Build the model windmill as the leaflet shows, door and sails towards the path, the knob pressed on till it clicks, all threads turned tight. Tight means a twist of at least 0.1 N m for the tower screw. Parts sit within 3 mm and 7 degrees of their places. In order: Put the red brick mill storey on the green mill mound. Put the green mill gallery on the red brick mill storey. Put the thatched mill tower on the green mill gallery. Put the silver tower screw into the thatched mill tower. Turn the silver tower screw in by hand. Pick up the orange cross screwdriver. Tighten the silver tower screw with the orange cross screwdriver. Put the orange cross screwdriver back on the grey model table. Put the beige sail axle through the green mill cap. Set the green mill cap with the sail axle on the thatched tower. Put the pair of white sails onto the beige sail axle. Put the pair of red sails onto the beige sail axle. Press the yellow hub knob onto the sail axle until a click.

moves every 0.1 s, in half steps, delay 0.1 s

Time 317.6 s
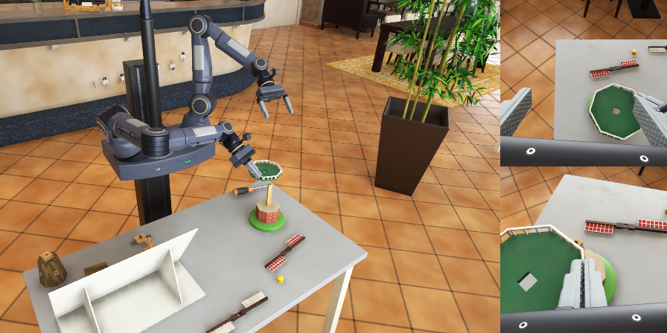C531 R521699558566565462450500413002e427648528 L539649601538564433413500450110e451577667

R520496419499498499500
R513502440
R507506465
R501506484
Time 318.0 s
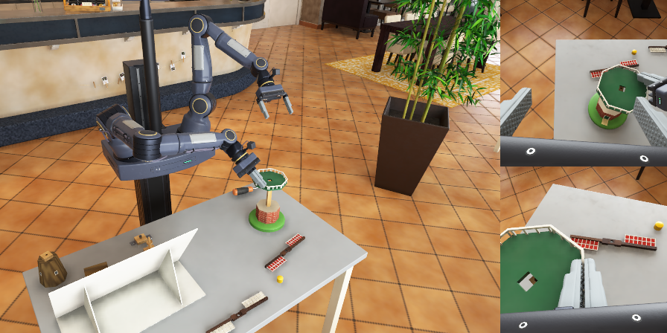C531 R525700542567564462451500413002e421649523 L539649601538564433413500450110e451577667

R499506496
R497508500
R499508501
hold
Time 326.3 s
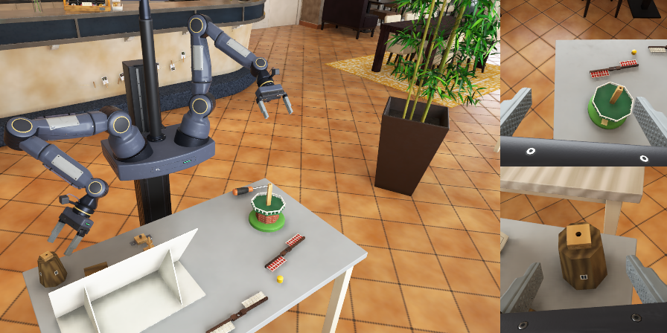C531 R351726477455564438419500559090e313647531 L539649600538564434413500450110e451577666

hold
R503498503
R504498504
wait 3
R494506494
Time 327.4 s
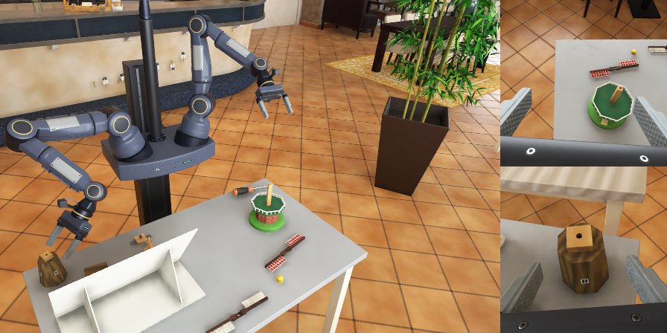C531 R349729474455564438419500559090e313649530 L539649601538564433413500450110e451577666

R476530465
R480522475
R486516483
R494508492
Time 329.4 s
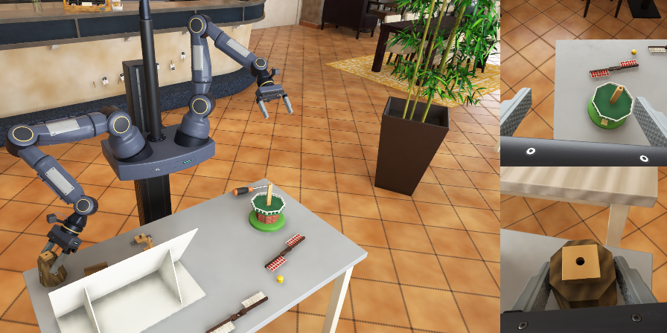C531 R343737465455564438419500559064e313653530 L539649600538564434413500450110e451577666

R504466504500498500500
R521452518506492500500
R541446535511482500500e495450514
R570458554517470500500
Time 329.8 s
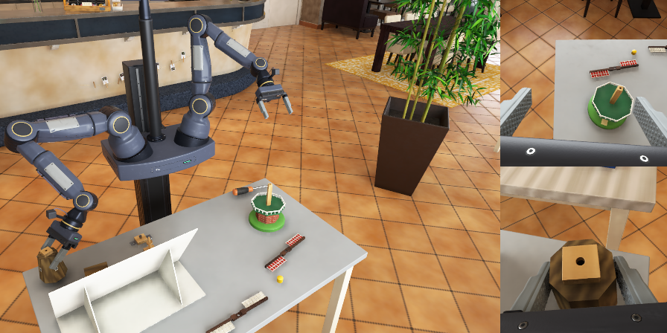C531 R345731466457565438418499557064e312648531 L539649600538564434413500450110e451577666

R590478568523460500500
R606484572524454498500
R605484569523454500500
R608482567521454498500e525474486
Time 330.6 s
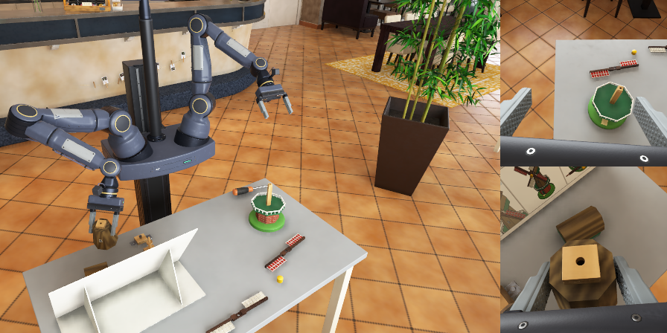C531 R386721492495583445400492496064e321633528 L539649600538564434413500450110e451577666

R615472557511450494500e544488475
R614472555508450494500e548492474
R612470554508450494500e548496474
R612470554507450493500e551498474
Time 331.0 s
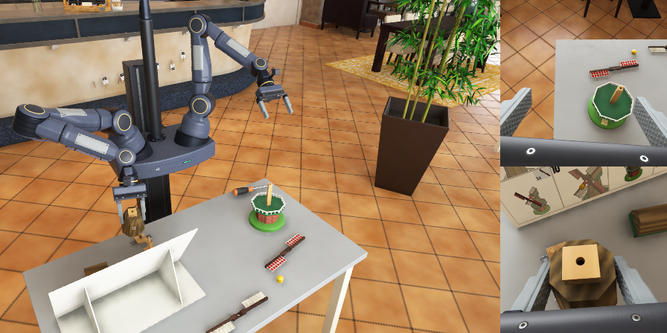C531 R411715504517588455409497459064e331631522 L539649600538564434413500450110e451577666

R615468554506450491500e555502472
R614468555504450490500e555508472
R614466555503450489500e556514474
R610466554501452487500e559516477
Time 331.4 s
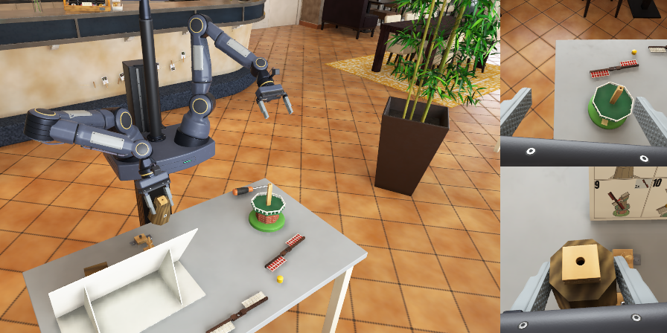C531 R435709515536588469430503429064e343631516 L539649600538564434413500450110e451577666

R610466554500452486500e563518478
R610466554498454484500e568520479
R611466552497454483500e571522482
R608466552496454484500e569524484
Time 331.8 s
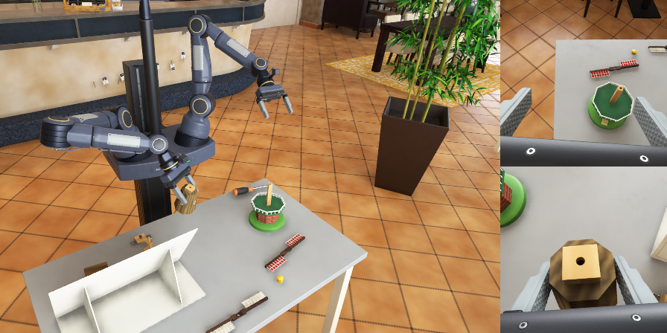C531 R460702527552584485460509409064e357635511 L539649601538564434413500450110e451577666

R608464552494456483500e576528488
R607464554494458480500e578530492
R608466555493458479500e579532496
R608464552493460479500e581534500
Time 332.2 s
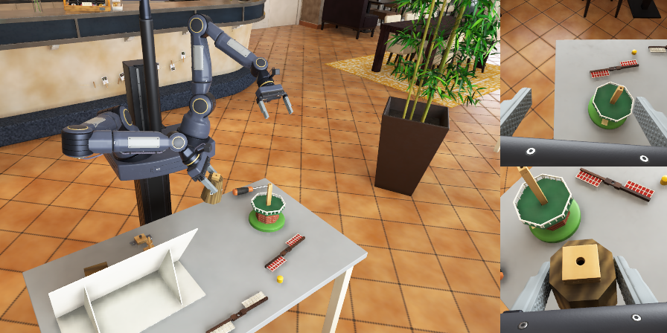C531 R483695538565576502493508401064e373640508 L539649601538564434413500450110e451577666

R604464551494462477500
R583472541494470480500
R560480530494478486500
R530488515497488492500
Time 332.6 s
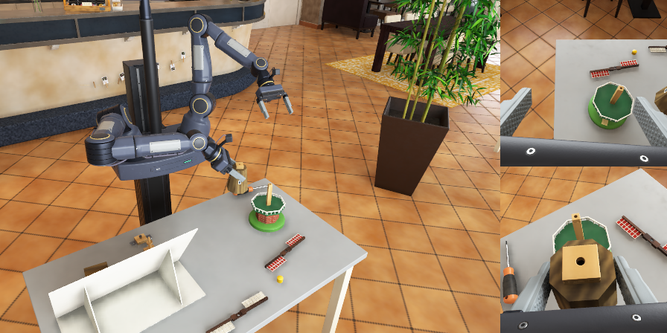C531 R505689548573567517521502402064e390647509 L539649601538564434413500450110e451577666

hold
hold
hold
hold
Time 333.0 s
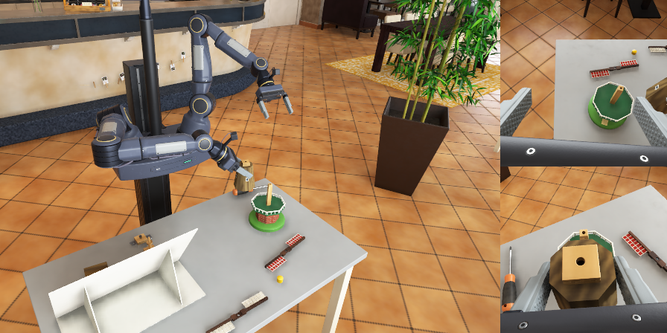C531 R509688550574564520527500404064e393648510 L539649601538564433413500450110e451577666

hold
hold
R496496499
hold
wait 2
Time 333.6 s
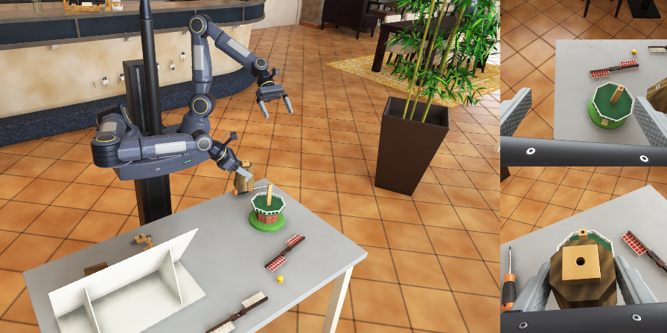C531 R509687550574564520527500404064e392648510 L539649601538564433413500450110e451577666

R516498507
R537498514
R561498520
R575496523e575510529
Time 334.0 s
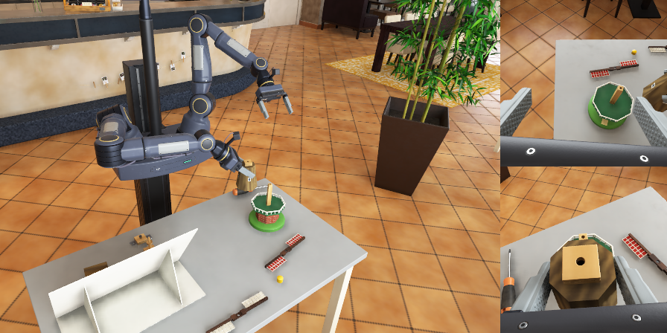C531 R513688551574564520527500404064e397649511 L539649601538564433413500450110e451577666

R582496527e582516536
R581496526e577512539
R558500518
R534504511
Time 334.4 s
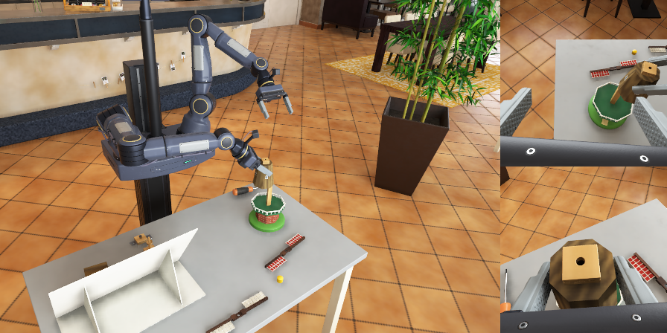C531 R530687556574565520527500404064e413651518 L539649601538564434413500450110e451577666

R513506504
R501506501
R497506500
R496506501
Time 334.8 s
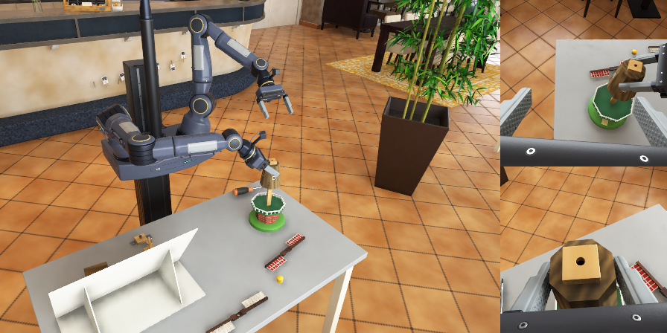C531 R535689557574564520527500404064e418652521 L539649601538564433413500450110e451577666

R496504501
hold
hold
hold
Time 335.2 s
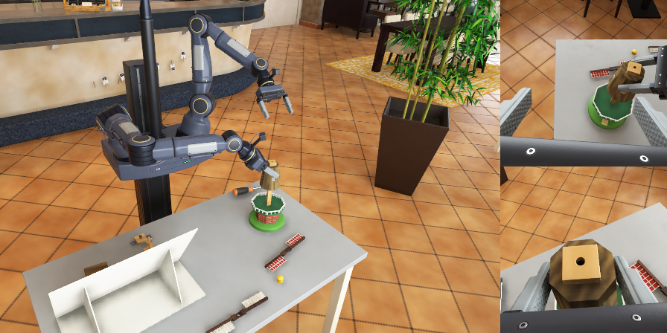C531 R535691558574564520526500404064e417653520 L539649601538564433413500450110e451577666

R497500500
R497504500
R497506500
R497506500
hold
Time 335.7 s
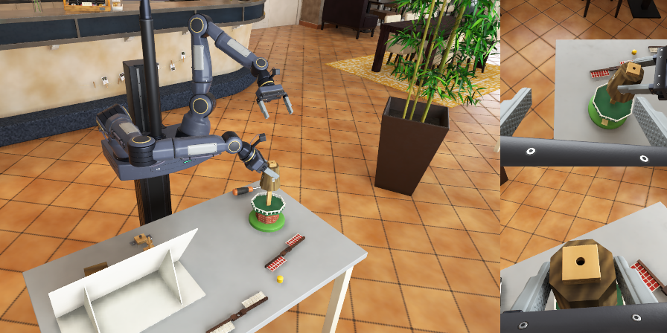C531 R535692557574564520527500404064e417653520 L539649601538564433413500450110e451577666

hold
R497498500
hold
R497500500
R497510500
R497526500
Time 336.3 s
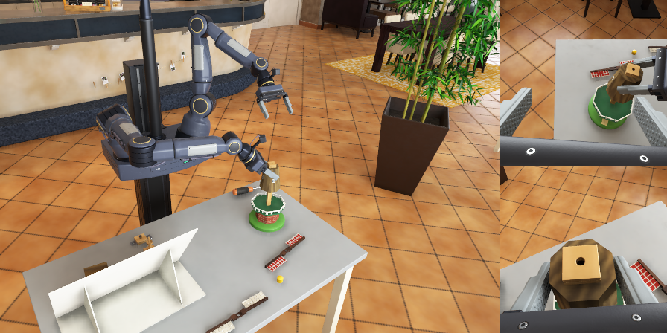C531 R535693557574564520527500404064e418654520 L539649601538564433413500450110e451577666

R497544500
R496556501
R496560501
R497562503500498500500
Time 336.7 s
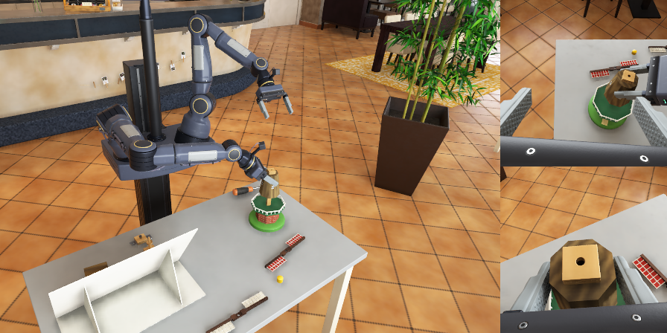C531 R535702557574564520527500404064e418658520 L539649601538564433413500450110e451577666

R497548500
R497536500
R497522500
R496512501
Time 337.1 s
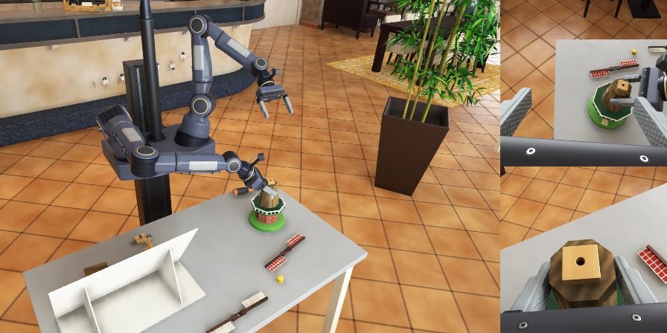C531 R535713557574564521527500404064e418664521 L539649601538564433413500450110e451577666

R497506500
R497504500
R497502500
hold
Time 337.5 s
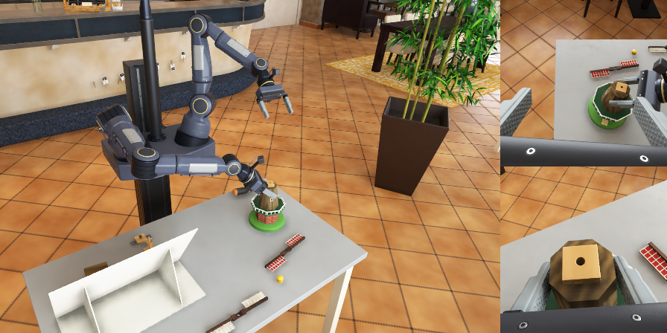C531 R535715557574564521527500404064e418665521 L539649601538564433413500450110e451577666

hold
R497502500500500500519
hold
hold
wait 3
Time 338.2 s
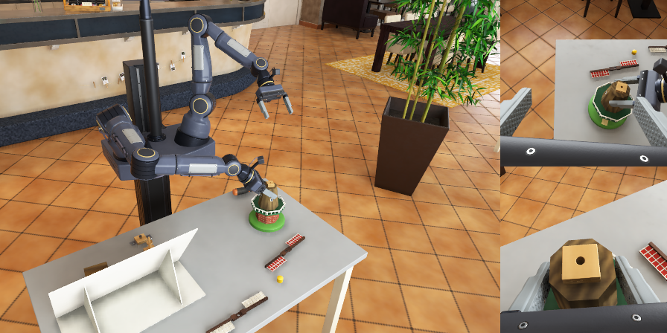C531 R535716557574564521527500404074e418666521 L539649601538564433413500450110e451577666

hold
hold
R492494500e493504496
R483486497
R470476493
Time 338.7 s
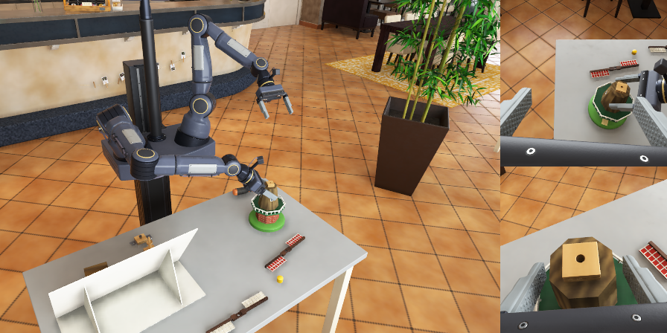C531 R534715557574564521527500404083e418666521 L539649601538564433413500450110e451577666

R462466491
R453460488
R453458488
R457462489
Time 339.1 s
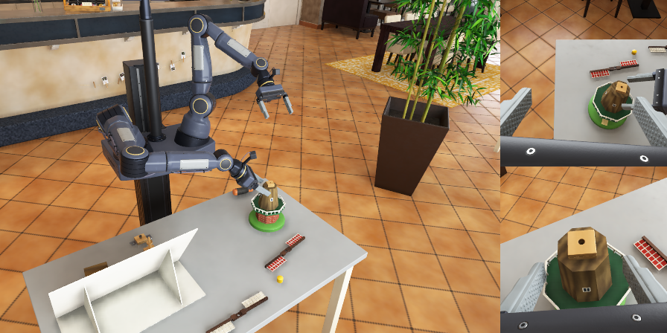C531 R526708555574564521527500404083e411662516 L539649601538564433413500450110e451577666

R466472492
R479482496
hold
hold
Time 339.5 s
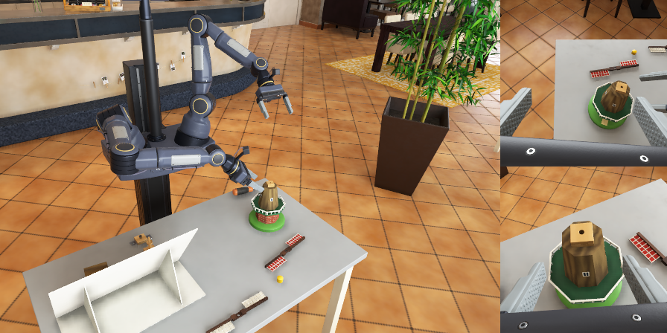C531 R520703553574564521527500404083e404657513 L539649601538564433413500450110e451577666

hold
hold
R481488485500506500500e480494492 L476510488504514499460
R461476465500514500500e457484484 L450524471507530499460
R440462441500522500500e435468478 L425540454511544497460
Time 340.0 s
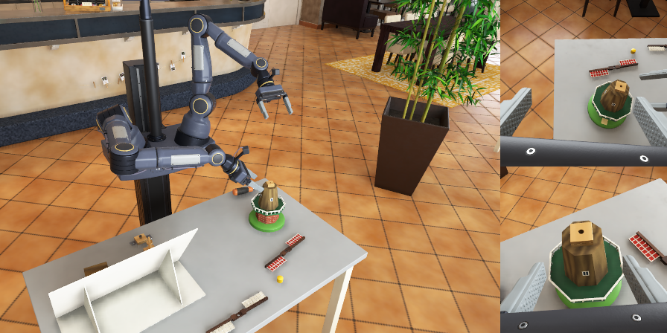C531 R519702552574564520526500403083e403657513 L538650600536565433411501454110e451577667

R426452427500528500500e418456478 L405550443516556496500
R418448420500532500500e412450484 L396556438517564494460
R418450420500532500500e412458490 L396556440515566493460
R418450420500532500500e414458497 L397558442514564491460
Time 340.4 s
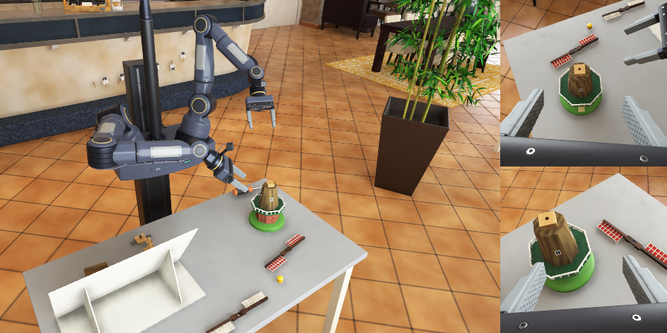C531 R505693537577564505506500400083e386648508 L519660588511571431401507492077e458577668

R417448419500532500500e411456502 L396558440513564490463
R417448419500532500500e415456509 L395556442511564489500
R418448420499532501500e418456515 L399554443510564487500
R416448420499532501500e418456521 L400556445510564487500
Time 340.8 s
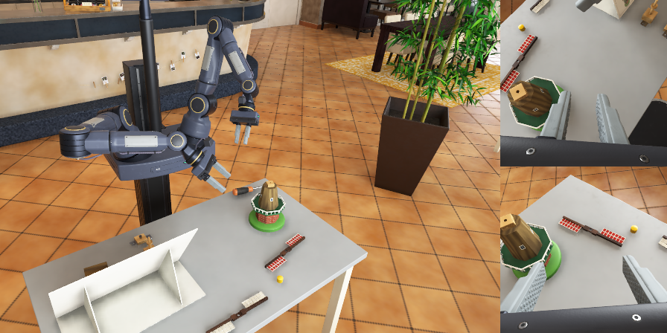C531 R487682520576564487483500401083e367639509 L497673575485578439409513539026e475579665

R418450423500530500500e425460525 L405554446508560486500
R418450420500530500500e428464528 L405554446507560484500
R416450420500532500500e431462533 L403554445508560483500
R416448420500532500500e440462536 L405556446507560482500
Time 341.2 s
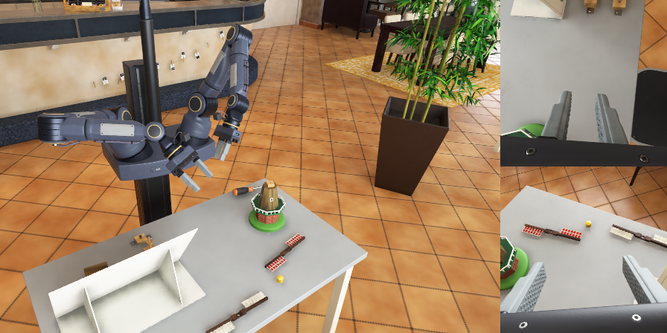C531 R469672503570564470460500408083e350630514 L476685563469584456438517577026e496585649

R416448423500532500500e445466536 L406556447505560480500
R417450425500530500500e452472535 L409554447504558482500
R414448422500532500500e457472536 L407556446504558482500
R413448420499532501500e464474534 L409556444503558480500
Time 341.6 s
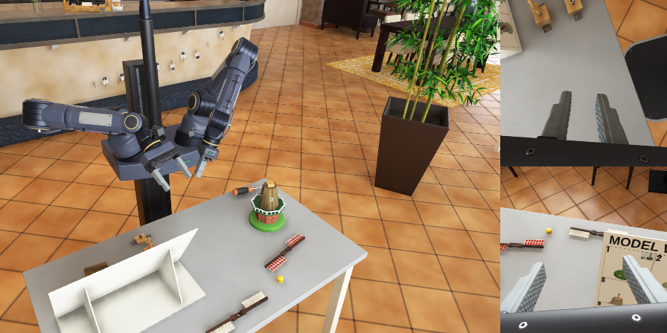C531 R451661486562564454440500420083e337623522 L456698551466591475481519596026e499593620

R420450427499530501500e473478530 L413554446501556479500
R434458441500526500500 L413554446503556477500
R453470460500518500500 L413554446500554477500
R476482479 L413554443500554477500
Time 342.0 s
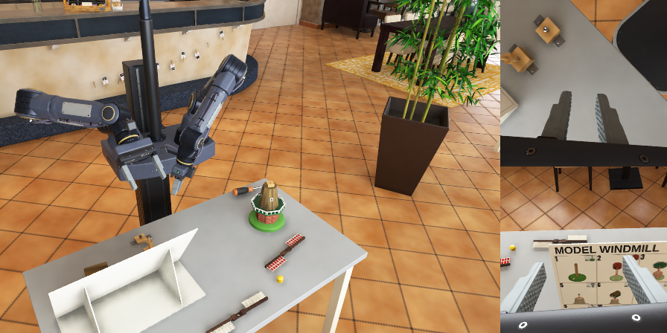C531 R434651470550565442424500435083e331618529 L437710539473596492526515595026e487603593

L417554444500552477500
R500498503499502501500 L416554443498552476500
L417552444497550477500
L433542454497540480500
